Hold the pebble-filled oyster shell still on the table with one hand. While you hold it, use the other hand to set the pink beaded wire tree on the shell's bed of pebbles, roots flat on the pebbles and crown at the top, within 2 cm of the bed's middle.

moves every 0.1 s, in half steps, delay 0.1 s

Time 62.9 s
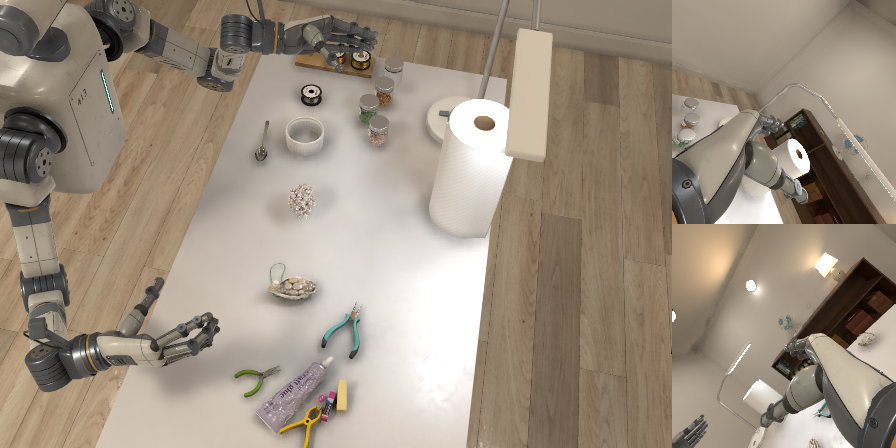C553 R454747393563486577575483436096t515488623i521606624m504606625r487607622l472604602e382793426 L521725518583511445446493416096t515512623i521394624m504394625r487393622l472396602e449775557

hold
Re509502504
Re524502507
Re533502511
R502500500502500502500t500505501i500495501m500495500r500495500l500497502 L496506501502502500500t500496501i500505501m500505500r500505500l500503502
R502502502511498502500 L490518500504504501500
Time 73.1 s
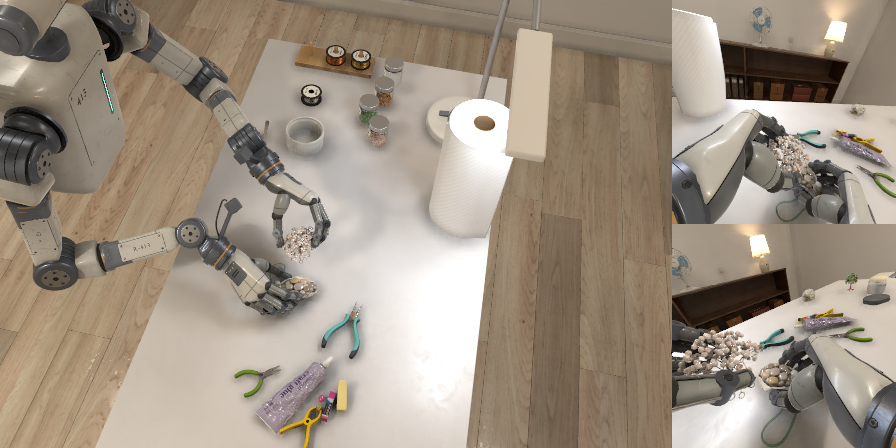C553 R494815443576563517534484407042t515518625i521575626m504576626r488572622l474574609e382796442 L498795456503567426402515510052t516492625i521424626m504424626r487426622l472410609e443781555

L502506465500522500500
Rt501508499i499496499r500497499l498498501 L503516469
L502518473
L499510488
L500504498
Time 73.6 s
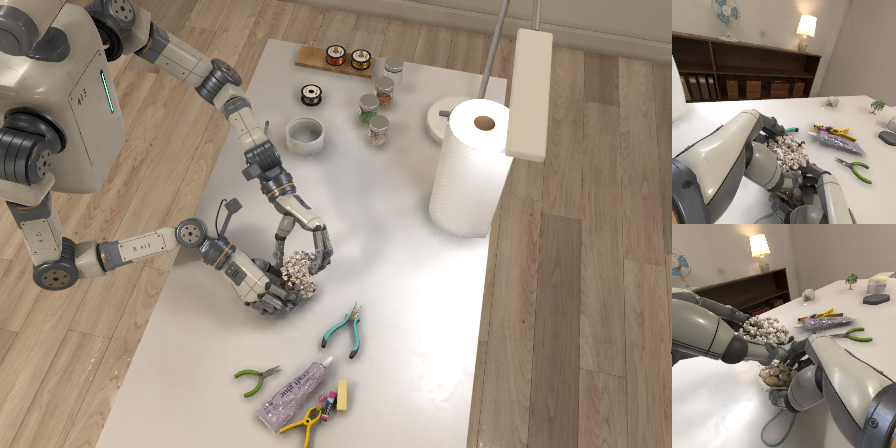C553 R494815443576563517534484407042t515518625i521575625m504576626r488571622l475574609e382796442 L498798445491567426405515526052t516492625i521424626m504424626r487426622l472410609e450777548

hold
hold
hold
L504510501
L509520502
L507520503
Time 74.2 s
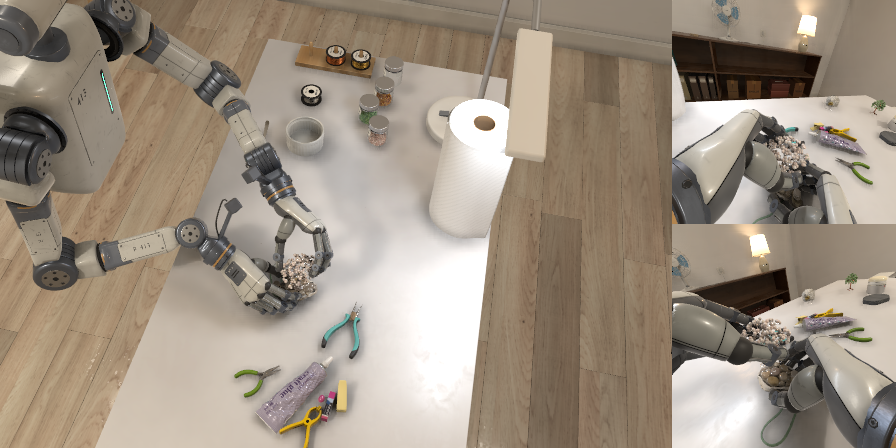C553 R493815443576563517534484407042t515518625i521575625m504576626r488571621l475574609e382796442 L498799445491567426404515525052t516492625i521424626m504424626r487426622l472410609e449777547

Rm501496499r500500501l496498500 L502516502
L500516500
L500514500t499497500
hold
L500508500i500502500
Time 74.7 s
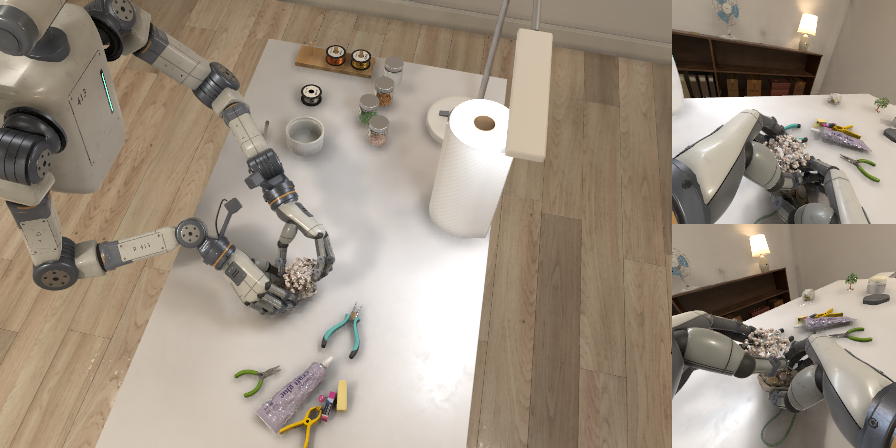C553 R494815443576563517534484407042t516518625i521575625m504576625r488570622l475574609e382796442 L499803445491567426405516525053t516491625i521424626m504424626r488427622l472410609e448778547

Lr500501500
hold
hold
Li500502500
Lt500499500i500501500
Lt500501500i500499500m500499500r500499500l500499500
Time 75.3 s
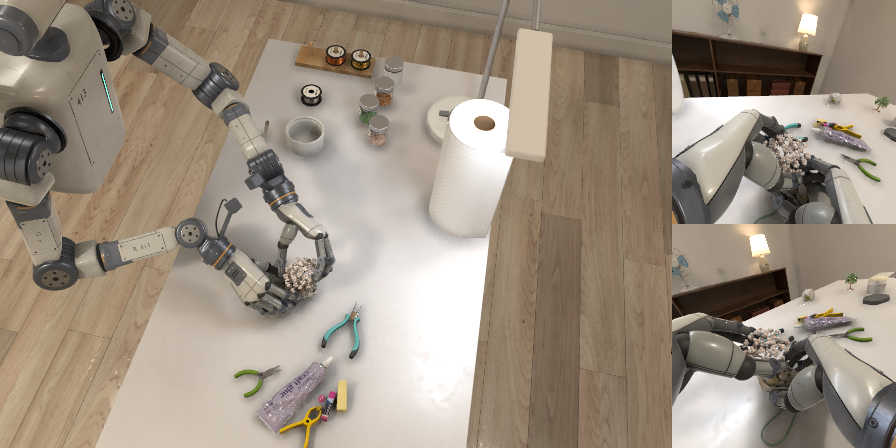C553 R494815443576563517534484407042t516518625i521575625m504576625r488570622l475574609e382796442 L499803445491567426405516525053t515491625i521423626m504424626r488428622l472410609e448778547

Lt500504500i500497500m500496500r500496500l500497499
Lt500505500i500495500m500494500r500494500l500495498
Lt500512500i500482499m500482500r500480500l500492496
Lt500507500i499485500m500485500r500481500
Lt500503500l500497499
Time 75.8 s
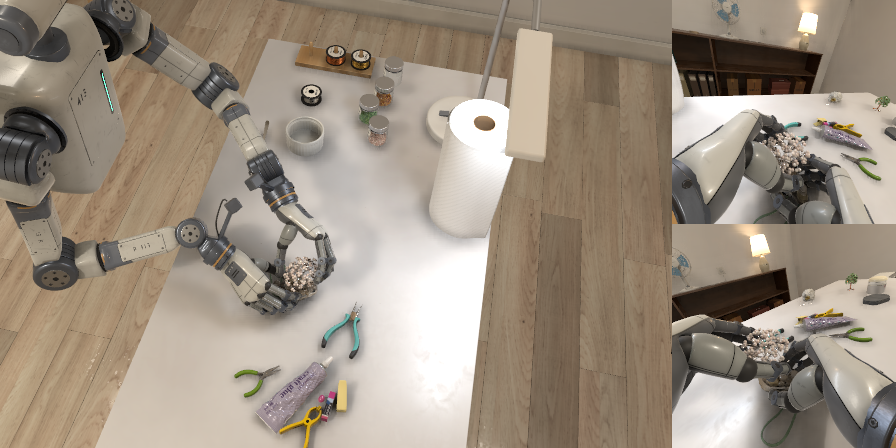C553 R494815443576563517534484407042t516518625i521575625m504576625r488570622l475574609e382796442 L499804445491567426404515525068t515498625i522414626m504415626r488419622l473406607e448778547

Li500499500l499500500
Lt500499500l499500500
hold
hold
L503486514
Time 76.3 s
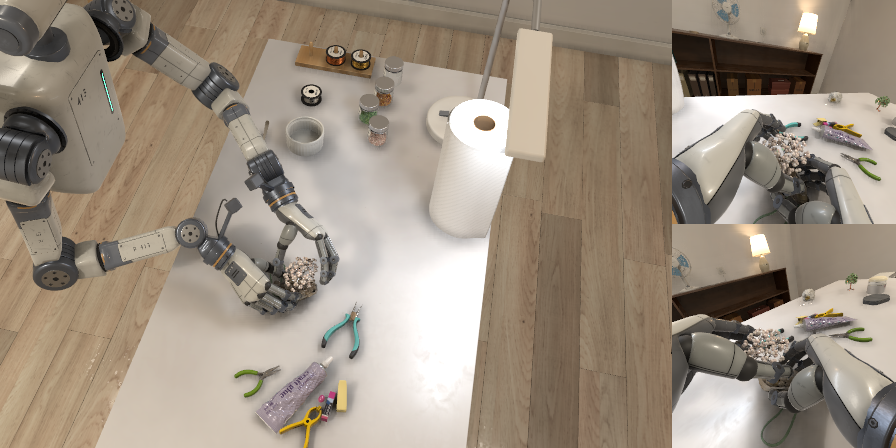C553 R494815443576563517534484407042t516518625i521575625m504576625r488570622l475574609e382796442 L499804445491567426404515525081t515501625i521406626m504405626r488405622l472404607e448778547

Rt500506499i500497500m500498500l497499500 L504470528
Rt500502500i500499500m500499500l499500500 L507460537
Rt500499500i500501500m500501500r500501500l500501500 L507454541m500501500
Rt500497500i500503500m500503500r500503500l500503500 L510444551
Rt500495500i500505500m500505500r500506500l500505500 L511436565e513456565
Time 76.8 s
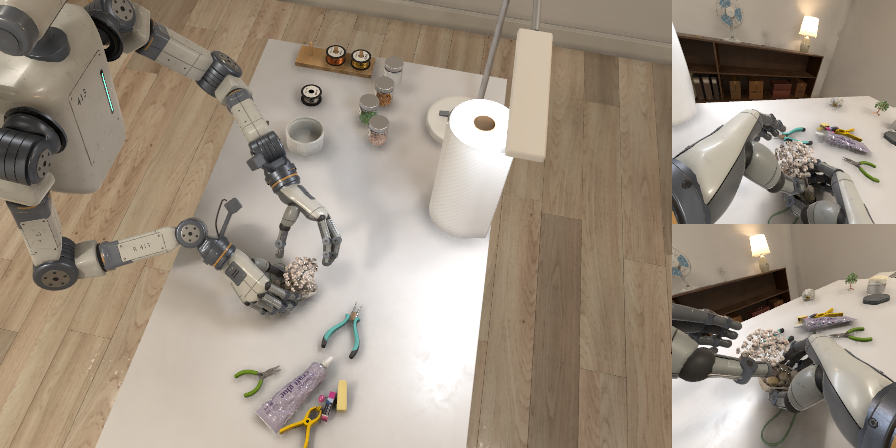C553 R493815443576563517534484407044t515518625i521576625m504577626r488571622l475575609e382796442 L500795453491567426404515525080t515501625i521406626m504405626r488405622l472404607e450775555

Rt500484500i500517500m500516500r500518500l498518499 L513436573e510448572
Rt500478500i500521500m500521500r499532499l497525494 L513436575
Rt500483499m500516499r499530498l497521493 L512446563
R496500499t500492499m500507499r498522496l499507497 L509460547
R483490496r499502500l500499501e485496481 L504478528
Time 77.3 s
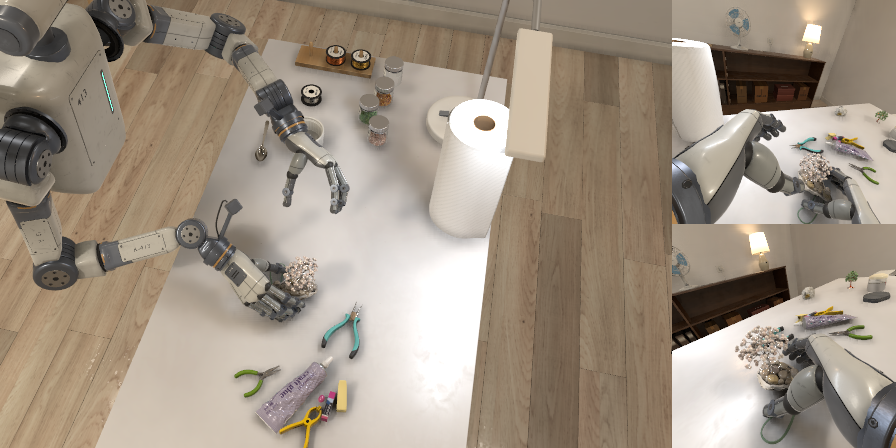C553 R493816443576563517534485407087t515496625i521598626m504598626r488601621l473600604e382796442 L503778471491567426404515525080t515501625i521406626m504406626r488405622l472404607e451762572

R467480491r500494501l500497502e473494473
R459478491r500492502
R457474489
R450464487
R445454482
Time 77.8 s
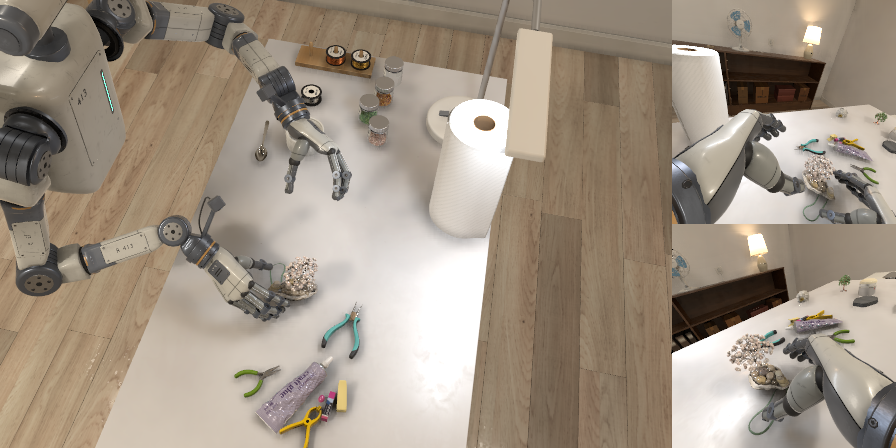C553 R485811441576563518534485407090t515494624i521599625m504599625r487600621l472600605e374795437 L503776475491567426404515525080t515501625i521406626m504406626r488405622l472404607e451760575

R443442468e454480461
R448436454e459476448
R459442456
R471454464
R486472476
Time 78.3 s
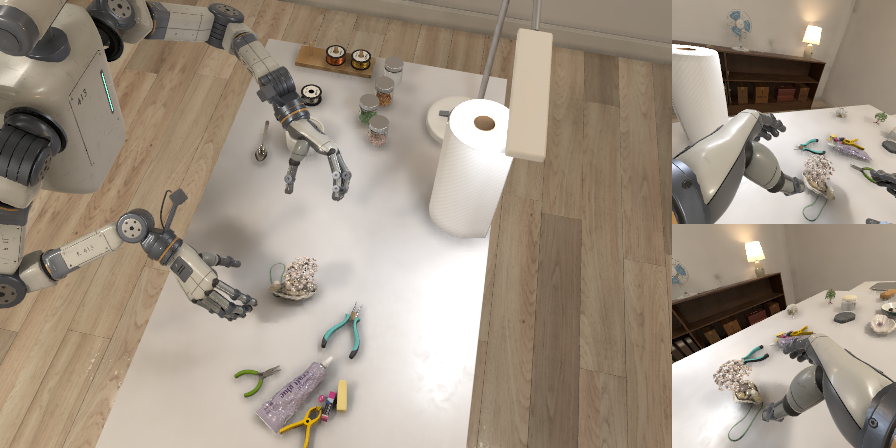C553 R470795432576563518534485407090t515494624i521599625m504599625r487600622l472599605e363790427 L503776475491567426404515526080t515501625i521406626m504406626r488405622l472404607e451760575

hold
R500498500500500500500
R500500500
hold
hold
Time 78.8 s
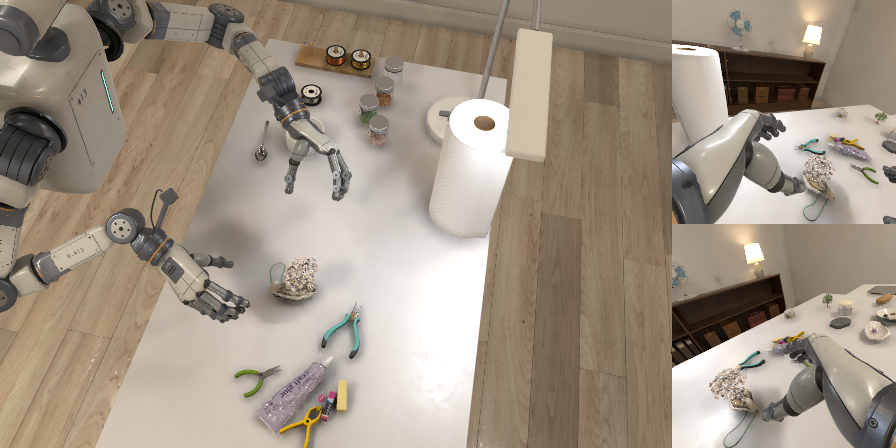C553 R468792429576563518534485407090t515494624i521599625m504599625r487600622l472599605e361788424 L503776475491567426404515525080t515501625i521406626m504406626r488405622l472404607e451760575

hold
hold
hold
hold
hold
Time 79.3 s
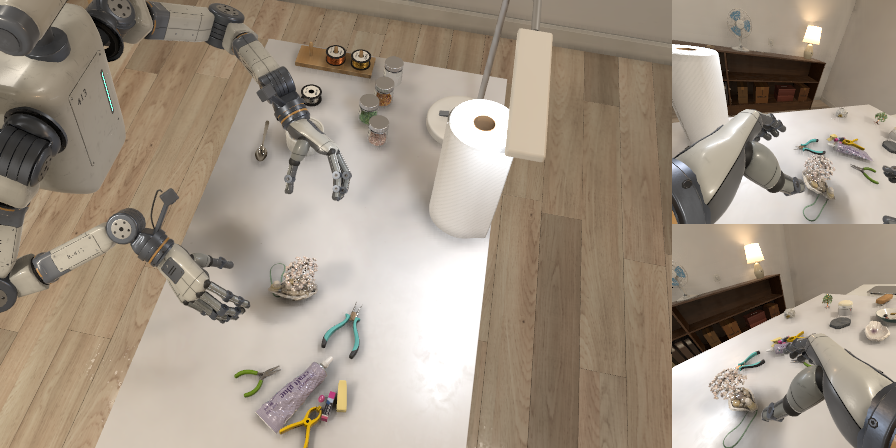C553 R469792429576563518534485407090t515494624i521599625m504599625r487600622l472599605e361788424 L503776475491567426404515525080t515501625i521406626m504406626r488405622l472404607e451760575

done
